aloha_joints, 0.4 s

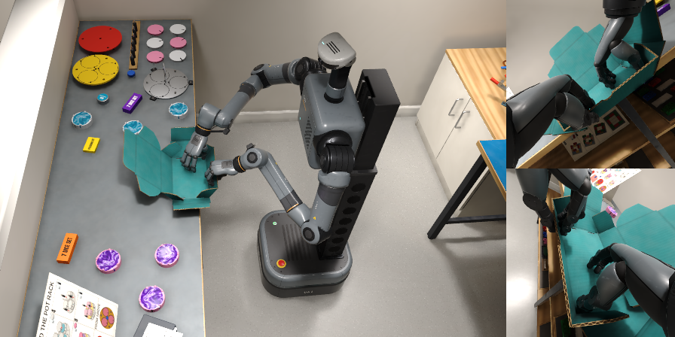R joints 30 46 -46 115 48 -59 9, 532 -64 869, 2 1 -100, 64 77 2, 60, tips 16 7 124, 27 84 125, 6 84 124, -16 85 121. L joints 6 26 -52 126 -25 -75 57, 473 40 896, 32 -2 -95, -95 8 -32, 1, tips 17 -35 124, 24 -54 126, 6 -52 123, -13 -50 121. Torso joints 656. Base. Camera 523 1170 2408, -11 -61 -79, -99 11 5
[0.105, 0.460, -0.912, 2.193, -0.430, -1.311, 0.994, 0.01, 0.017, -0.035, 0.124, 0.024, -0.054, 0.126, 0.006, -0.052, 0.123, -0.013, -0.050, 0.121, 0.520, 0.805, -0.800, 2.013, 0.831, -1.038, 0.165, 0.63, 0.016, 0.007, 0.124, 0.027, 0.084, 0.125, 0.006, 0.084, 0.124, -0.016, 0.085, 0.121, 0.656, 0.000, 0.000, 0.000]

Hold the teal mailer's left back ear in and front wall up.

[0.112, 0.456, -0.906, 2.188, -0.419, -1.313, 0.990, 0.24, 0.017, -0.023, 0.123, 0.025, -0.068, 0.125, 0.006, -0.066, 0.124, -0.014, -0.066, 0.121, 0.513, 0.794, -0.817, 1.982, 0.825, -1.022, 0.155, 0.63, 0.018, 0.012, 0.124, 0.027, 0.089, 0.124, 0.006, 0.089, 0.125, -0.016, 0.085, 0.121, 0.655, 0.000, 0.000, 0.000]
